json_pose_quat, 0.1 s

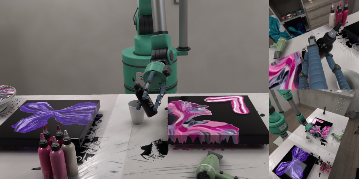R 834 44 141, 92 -19 -35, -2 -90 44, 61. Camera 1948 148 640, -92 -12 -37, -11 99 -6
{"arm": {"position": [0.834, 0.044, 0.141], "rotation": [0.194, 0.812, 0.117, 0.537], "gripper": 0.061}}

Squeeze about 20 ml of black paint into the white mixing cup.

{"arm": {"position": [0.794, 0.066, 0.141], "rotation": [0.116, 0.808, 0.103, 0.568], "gripper": 0.057}}
